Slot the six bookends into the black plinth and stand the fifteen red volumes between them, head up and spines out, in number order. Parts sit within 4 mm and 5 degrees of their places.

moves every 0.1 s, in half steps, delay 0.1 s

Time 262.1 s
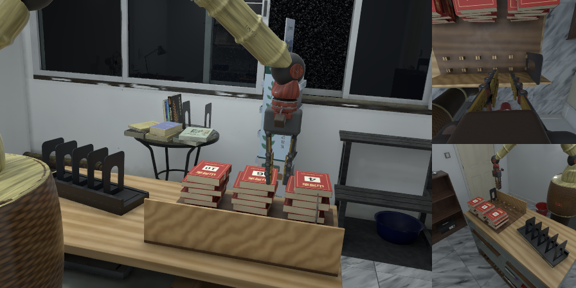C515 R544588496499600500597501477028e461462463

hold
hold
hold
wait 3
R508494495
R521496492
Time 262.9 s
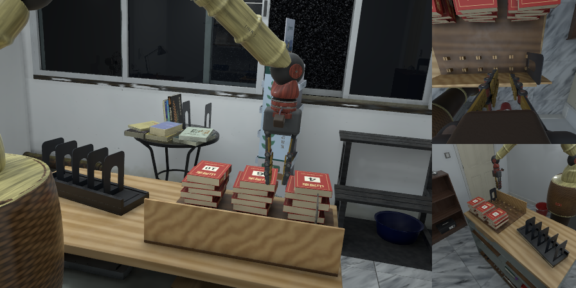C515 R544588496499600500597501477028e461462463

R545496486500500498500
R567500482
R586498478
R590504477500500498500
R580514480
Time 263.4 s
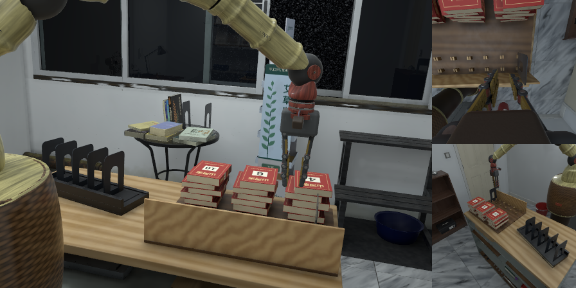C515 R559589493500600500597500477028e471474462

R561524484
R535538491500502496500
R515546493
R502548496
R498542496
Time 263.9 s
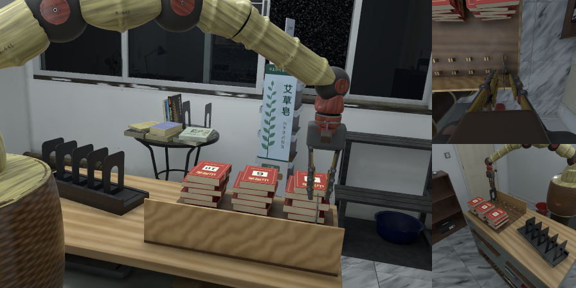C515 R571598490501600499597499476028e477487461

R498530498
R498520498
hold
hold
hold
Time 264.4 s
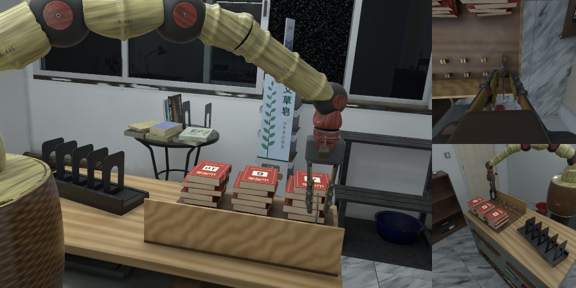C515 R571605490501600499597499476028e478490462

hold
hold
R498496498500500500472
hold
hold
hold
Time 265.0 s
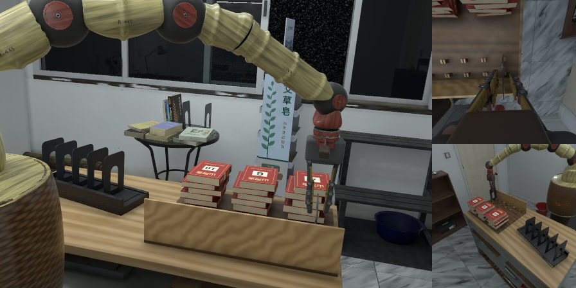C515 R571605490501600499597499476028e478490462

R496496498
hold
hold
hold
hold
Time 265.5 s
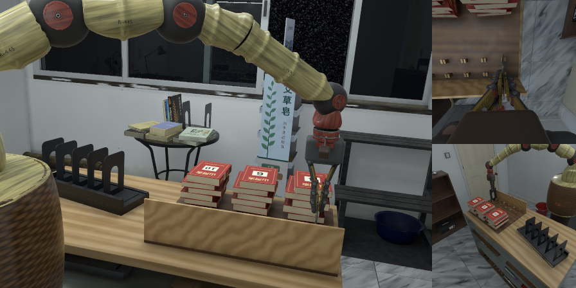C515 R571605490501600499597499476002e478490462

hold
R496494498
R496490498
R496482498
R492472501
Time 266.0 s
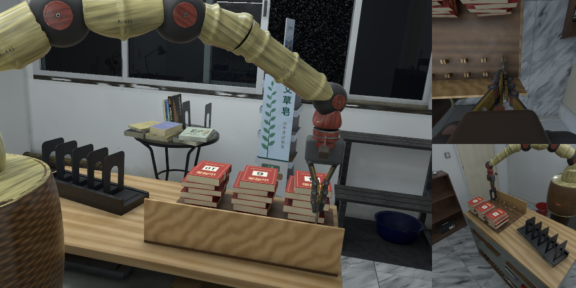C515 R571604490501600499597499476002e478489462

R482464506
R467460513
R448460523500502502500
R427460533501502506500
R418462542500504504500
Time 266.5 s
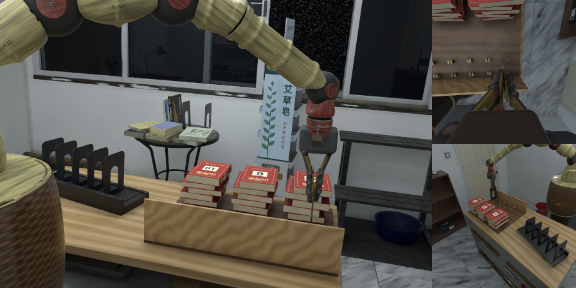C515 R564597494502600499597498476002e472477463

R406468549500506502500
R395472554500506502500
R391474555500506502500
R391474557
R391476557500506504500
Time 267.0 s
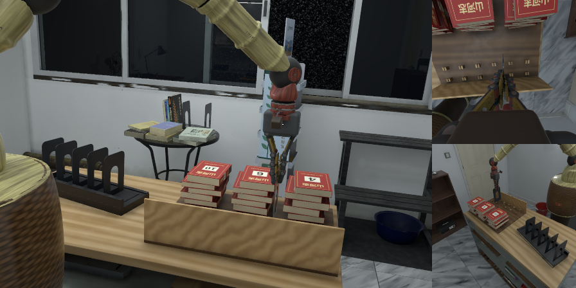C515 R540590507501600499596498471002e457461469

R391478557500506504500
R391480557500506502500
R389480557500506502500
R389480557502506502500
R389480557502506504500
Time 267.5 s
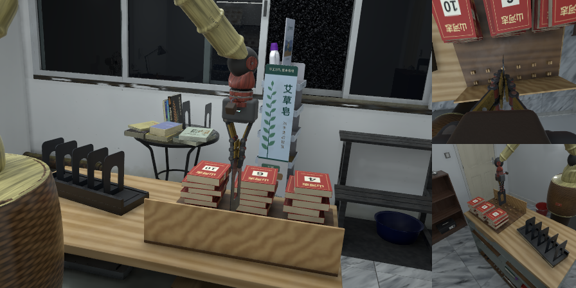C515 R513586521501600499594499466002e442450475

R391480555
R391480557500506502500
R391482557500506502500
R389486557500506502500
R391490557500504504500
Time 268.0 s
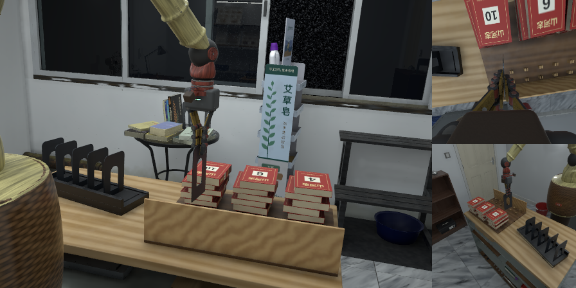C515 R487582536500600499592500462002e427443480

R391494557502506502500
R391500557502506502500
R391508557502506502500
R393514556500504504500
R400522552500504504500
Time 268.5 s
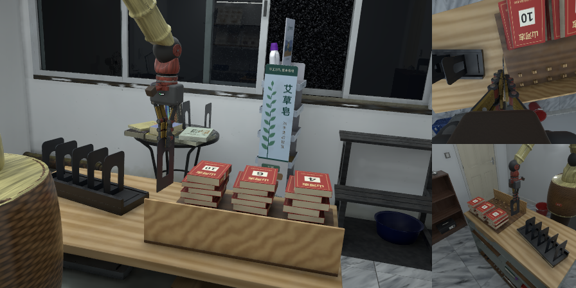C515 R460583550500600500590500457002e415442487

R412528547500504502500
R427530537502504502500
R442530528502504502500
R460530518
R477528510
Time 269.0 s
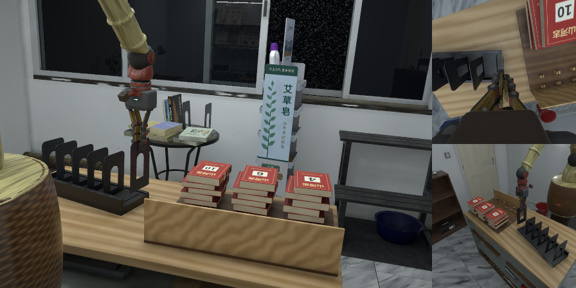C515 R441591561499600500589501454002e409446494

R490520505
R496514500
hold
hold
R500494498
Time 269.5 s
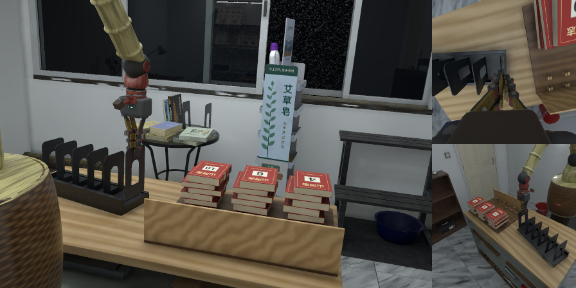C515 R439596562498600500589502454002e409448497

hold
hold
hold
hold
R500496498
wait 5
R494496497500500498500
R486498497
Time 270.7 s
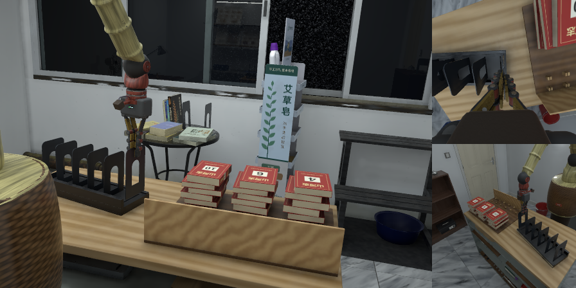C515 R439596562498600500589502454002e409448497

R478500496500500498500
R473502494500500498500
R477504494
R485506495
R496506498
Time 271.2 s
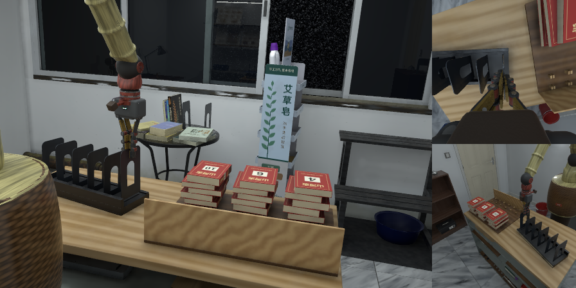C515 R434598561500600500589500454002e407448497

R500508498
R500510498
R500510496
R500506498
R500502498
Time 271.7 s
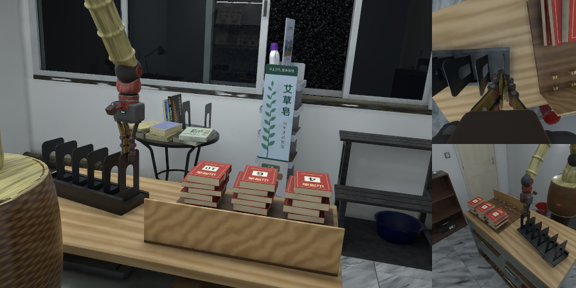C515 R434601561500600500589500454002e407450498

R498500498
hold
hold
hold
R500498498
R500502498
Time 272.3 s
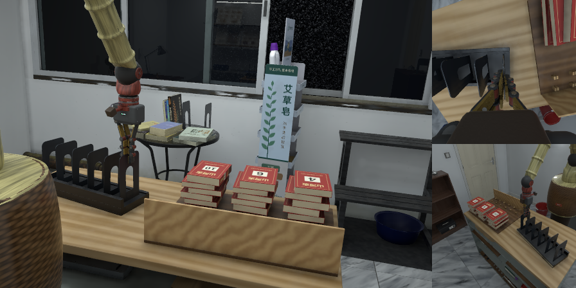C515 R434602561500600500589500454002e407451499

R500508498
R500512498
R500510498
R500506498
hold
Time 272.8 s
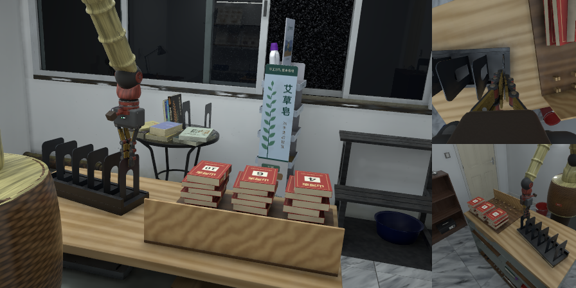C515 R434605561500600500589500454002e408452500

hold
R500500498500500498522
hold
hold
hold
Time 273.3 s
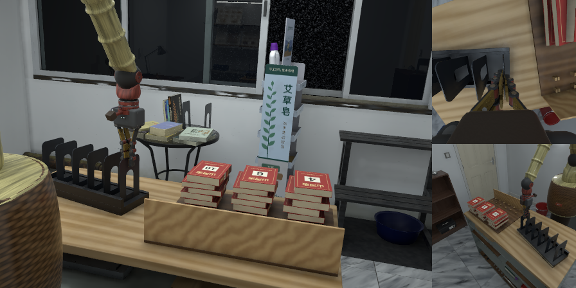C515 R434605561501600500589499454002e408453501

hold
hold
R498496496
hold
hold
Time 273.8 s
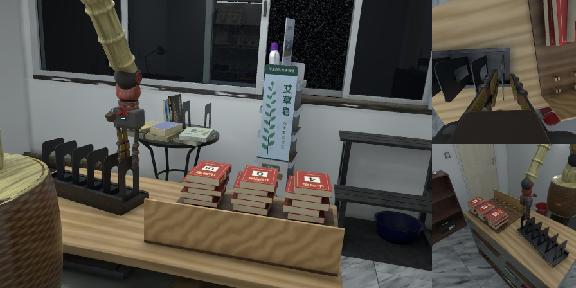C515 R434605561501600500589499454028e408453501

hold
R500492498500500500540
R500484498500500500540
R500470498500500500540
R500460496500502500540
R506450495500504500540
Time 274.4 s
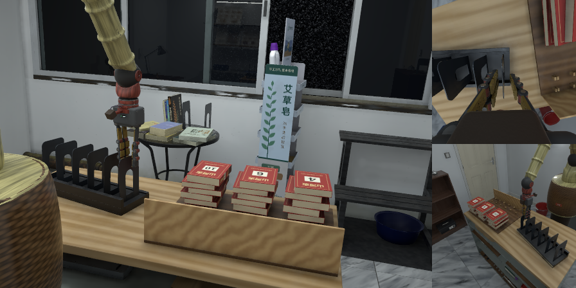C515 R434602561501600500589499454035e407450498

R515446493502510502540
R533448491502518502540
R551458483502528502540
R572472479502540500540
R590484475504550500540
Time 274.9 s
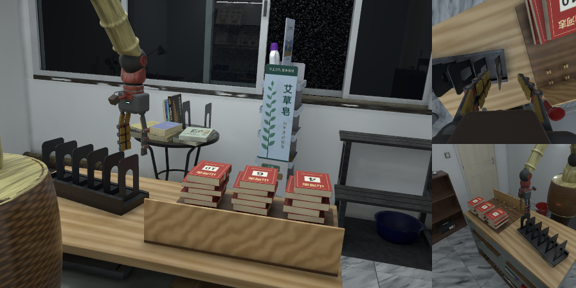C515 R441591559500600501581501441079e410444492

R606498472506558501540
R614504469508562501536
R617508465508566503500
R617508467510566503500
R615508467512566503500
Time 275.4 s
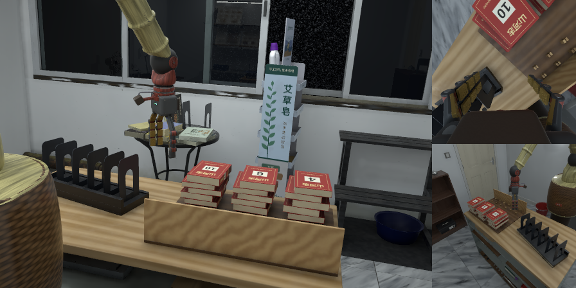C515 R469591552500600507540507409122e424448487

R615508467514566503500
R613508467515566505500
R614506469517564506500
R612506469519562508500
R612506471523562508500
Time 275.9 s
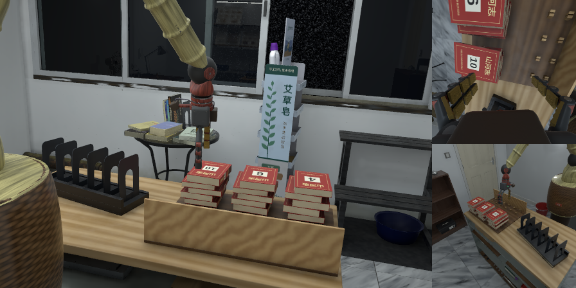C515 R498594545502598519484519403128e440454481

R612508469525562510500
R610508469527560511500
R608506470528558515500
R606506472530556517500
R606506472532554519500
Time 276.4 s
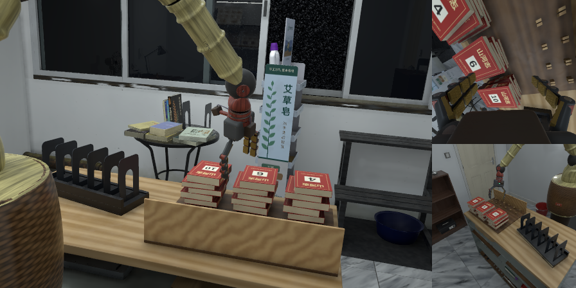C515 R526597538505593538435531431128e455464472

R606506472534554519500
R606504472536552523500
R604502474538550524500
R602504474541546526500
R600504474541544528500
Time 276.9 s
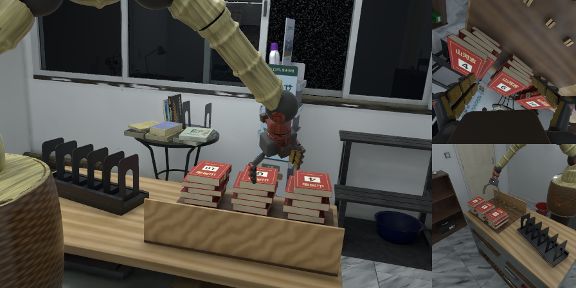C515 R553600531509580560407528477128e470480461

R594504475539540528500
R586502478537536527500
R569500481532530521500
R553498485526524518500
R533496491517516512500
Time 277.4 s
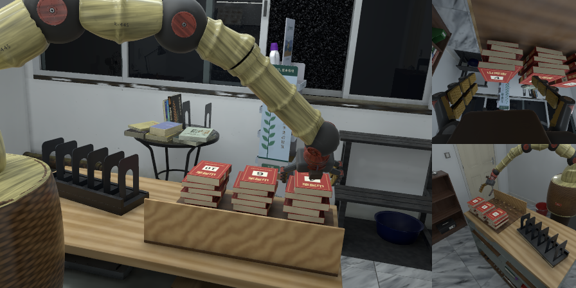C515 R575602525513562577401506512128e481498453

R520498494511510507500
R508496497506506501500
hold
R498494500
hold
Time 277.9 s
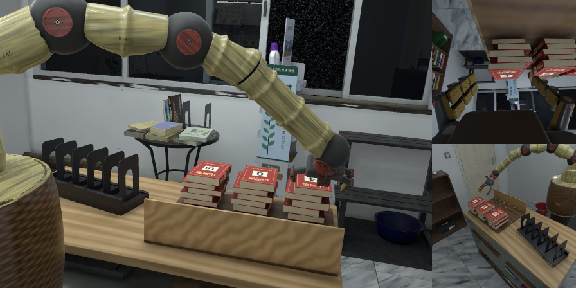C515 R580602525516558580402500519128e482502451

hold
hold
hold
R494494499
hold
hold
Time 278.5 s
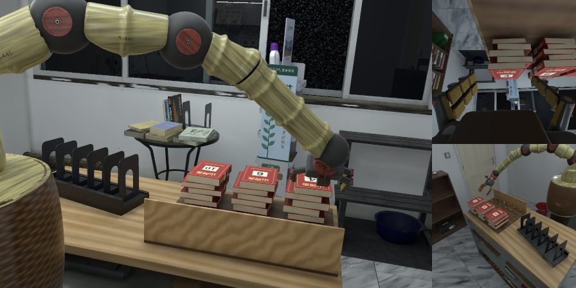C515 R579602525516558580402500519128e482501452

hold
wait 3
R496500502
R495508509
R494520521
R497528530
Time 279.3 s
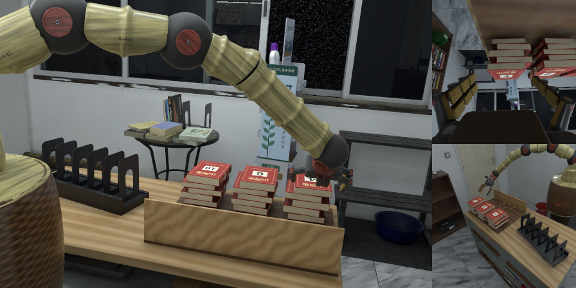C515 R579604526516558580402500519128e482504453

R497534536
R498534538502500500500
R499526534
R500520526500500500500
R502510518
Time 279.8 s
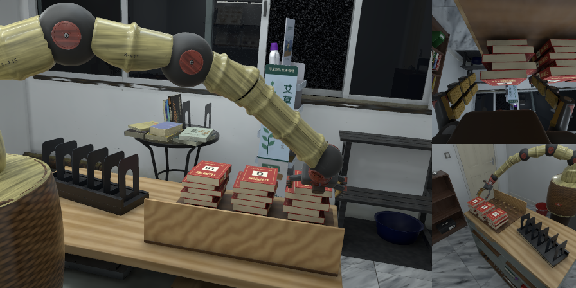C515 R579612535515557580402499519128e483514458

R499502512
R496500504
hold
hold
R496496498502500500460
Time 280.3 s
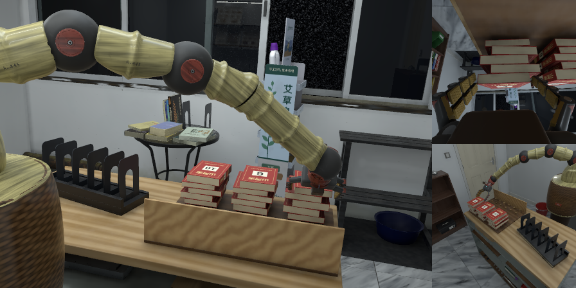C515 R580614538515558580402500519128e483516459

R496496498500500500460
R496496498500500500460
hold
R496494498500500500460
R496494498500500500460
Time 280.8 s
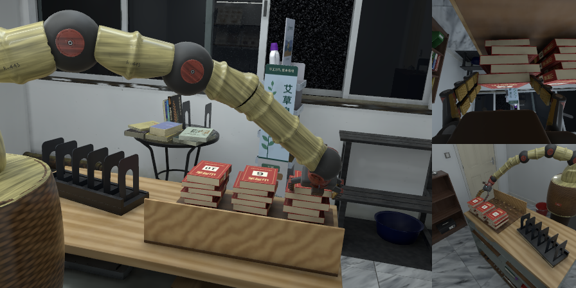C515 R580614538515558580402499519113e483516459

R496494496500500500490
R496494496500500500490
R496494498500500500490
R496492498498500500500
R496486498494500501500
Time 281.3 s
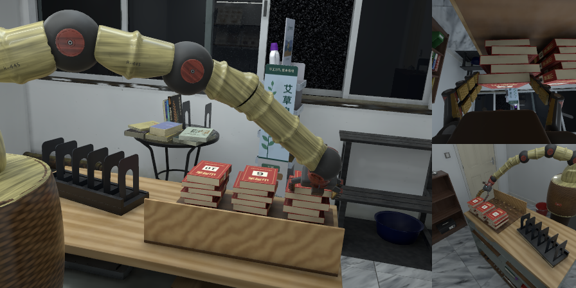C515 R580614538515558580402499519113e483516459

R496478500488500501500
R496470504482500504500
R497462506476500504500
R497454508472500505500
R497444510470500505500
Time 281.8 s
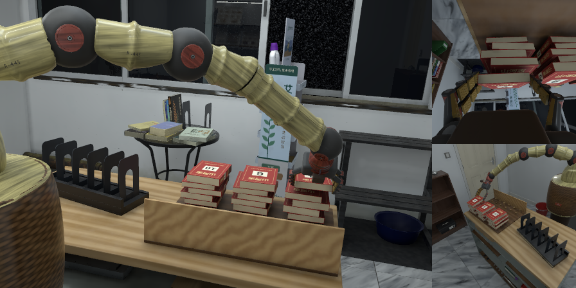C515 R580608539513571569402499519113e482506463

R495438511470498505500
R485434511474496502500
R469434511476494500500
R451436513480492496500
R433436512481488494500
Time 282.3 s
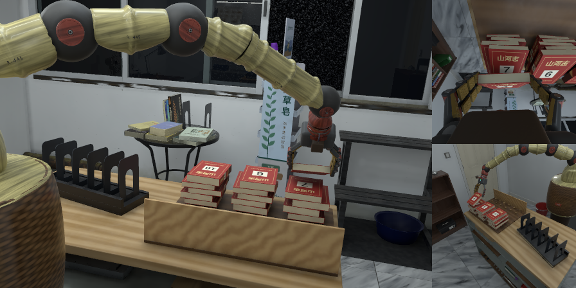C515 R576594542510586551401502516112e477492470

R413444514481484494500
R399448516481480492500
R389454519479478492500
R385458519479478492500
R383460521479476492500
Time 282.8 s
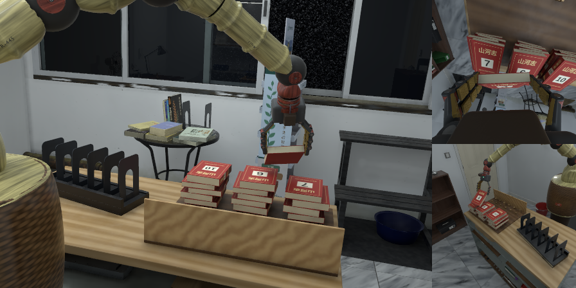C515 R552583546510593536401511499112e462468476

R381462519479476490500
R381462519479476490500
R381464519477478492500
R381466519477478492500
R381470519477478492500
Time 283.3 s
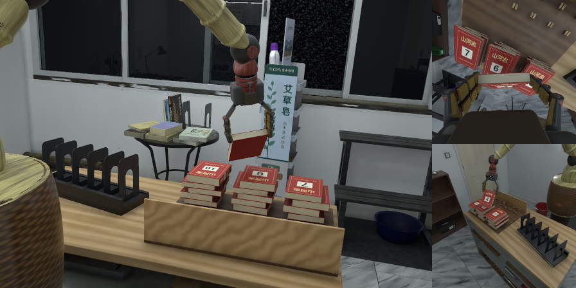C515 R524575552513597520404518477112e443451482

R381472519479476492500
R381470519479476492500
R381470519479478490500
R379470520477478490500
R379470520477478492500
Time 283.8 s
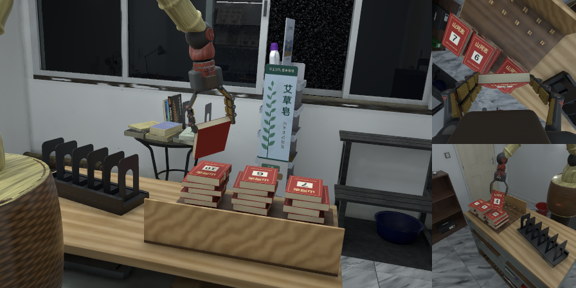C515 R495569557520598505413520455112e424441486

R381470519477478492500
R381472517479478492500
R381472517479478490500
R381472517479478490500
R381472519477478492500
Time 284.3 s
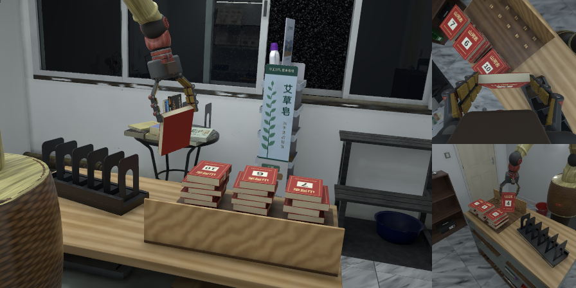C515 R466563562530595491425517436112e407436490

R381476519477478492500
R381478519477478492500
R381482519477478490500
R381482517477478492500
R385486517479478492500
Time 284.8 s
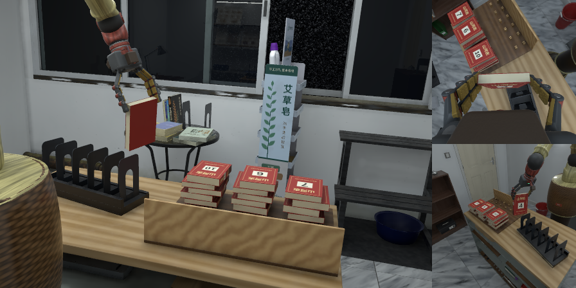C515 R437558567541589479440509420112e391436495

R393488516481480492500
R409494513483484494500
R425498511485486495500
R447502509490490497500
R464502505492492497500
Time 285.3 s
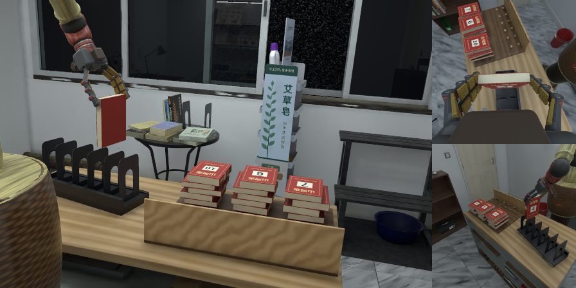C515 R416557571549583474452501412112e381439500

R482502500
R494502499
hold
hold
hold
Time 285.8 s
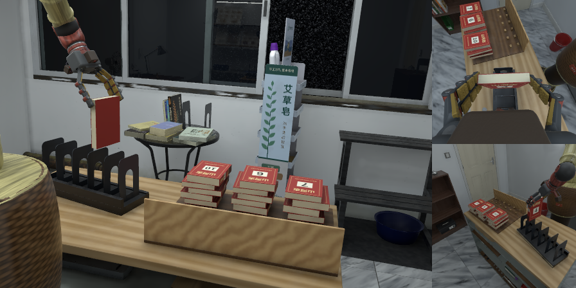C515 R413558572551582473454499411112e378441503

R500496498
hold
R504496496
R506496495
hold
hold
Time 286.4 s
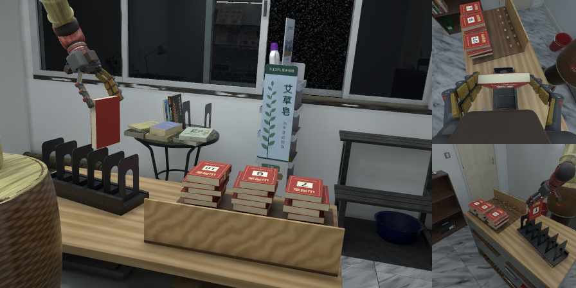C515 R413559572551582473454499411112e378441503

hold
hold
hold
R502496496
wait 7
R502500498
R502506498
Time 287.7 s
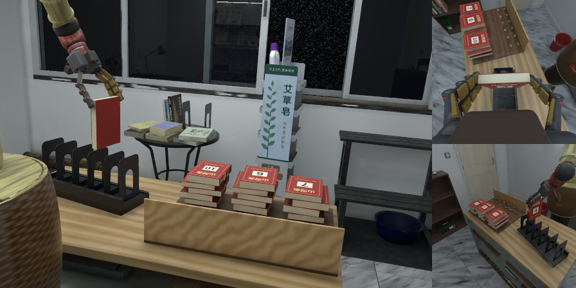C515 R413559572551582473454499411112e378441503

R502520500
R502534502
R502552500500498498500
R502566498
R504578496
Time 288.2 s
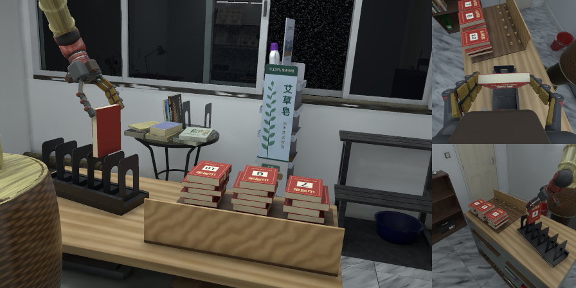C515 R413570572552581473454499411112e378446508

R508582495
R509586491
R509582493
R509574493
R507564493
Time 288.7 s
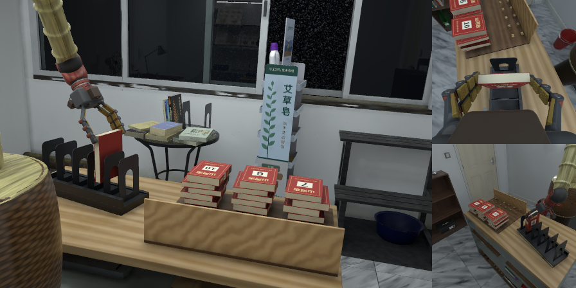C515 R415592572552581473455499411112e378458516

R505550493
R504538496
R502526498
R502516498
R502506498
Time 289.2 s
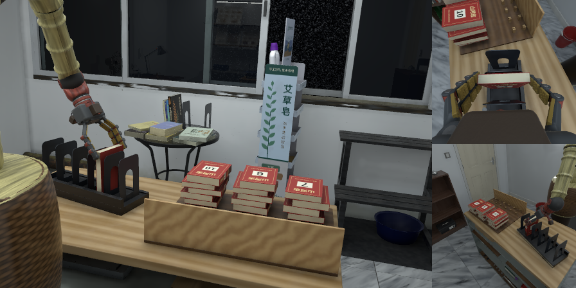C515 R415602571552581473455499411112e379464520

R502502498
Re499504514
hold
hold
hold
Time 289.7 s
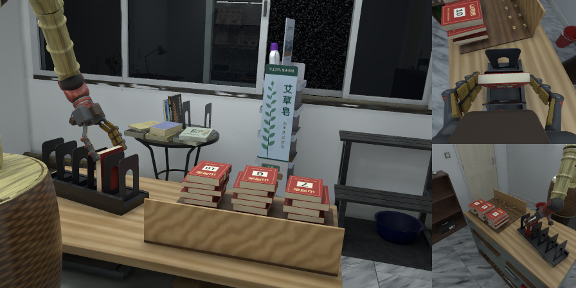C515 R415602571552581473455499411113e379464521

R502498496502500500511
R502496496
hold
hold
hold
hold
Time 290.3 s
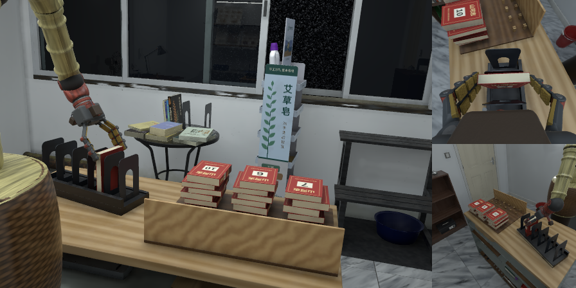C515 R415602571552581474455500411122e379464521

hold
R502496498
R502492498
R502486498
R502476496
